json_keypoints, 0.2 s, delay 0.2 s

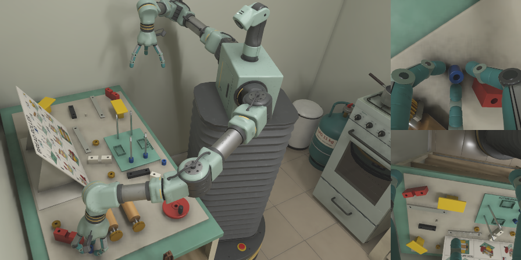R 399 -298 1100, 0 0 -100, 0 100 0, 142, tips 0 -82 147, 71 41 147, -71 41 147. L 621 485 847, 18 6 -98, 92 34 19, 32, tips 0 24 147, 21 -12 147, -21 -12 147. Base. Camera 480 1108 1847, -19 -75 -63, -98 17 9
{"right": {"points": [399.3, -297.7, 1219.6, 399.0, -378.8, 1099.7, 399.0, -216.7, 1099.6], "thumb": [0.0, -81.8, 146.7], "index": [70.7, 40.8, 146.7], "middle": [-70.7, 40.8, 146.7]}, "left": {"points": [600.2, 477.4, 964.8, 645.2, 494.0, 851.8, 597.5, 476.2, 842.0], "thumb": [0.0, 23.6, 146.7], "index": [20.8, -12.3, 147.0], "middle": [-20.8, -12.1, 147.0]}, "base": [0.0, 0.0, 0.000]}

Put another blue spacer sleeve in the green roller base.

{"right": {"points": [399.4, -297.7, 1219.6, 399.1, -378.8, 1099.7, 399.2, -216.7, 1099.5]}, "left": {"points": [600.1, 477.6, 964.9, 639.5, 492.2, 850.8, 603.0, 478.5, 843.3], "thumb": [0.0, 18.6, 146.7], "index": [15.8, -9.3, 147.0], "middle": [-15.8, -9.1, 147.0]}, "base": [-0.1, 0.1, 0.000]}
